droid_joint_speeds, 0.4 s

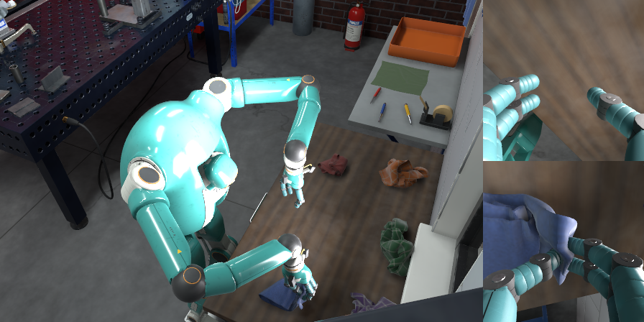R joints 71 54 -71 98 67 -74 61, 513 -191 852, 24 0 -97, 97 0 24, 0, tips 0 -8 142, 12 9 145, -12 9 145. L joints 86 52 -77 118 -93 83 44, 367 106 925, 0 0 -100, 76 -65 0, 49, tips 0 34 145, 12 -33 147, -12 -33 147. Torso joints 486. Base. Camera 658 -836 2078, -33 63 -70, 91 42 -4

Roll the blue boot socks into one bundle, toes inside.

[-0.04, 0.09, 0.01, 0.25, -0.08, -0.04, 0.18, 1.00, 0.000, 0.000, 0.000, 0.000, 0.000, 0.000, 0.000, 0.000, 0.000, 0.00, 0.00, 0.00, 0.00, 0.00, 0.00, 0.00, 0.60, 0.000, 0.000, 0.000, 0.000, 0.000, 0.000, 0.000, 0.000, 0.000, 0.000, 0.000, 0.000, 0.000]
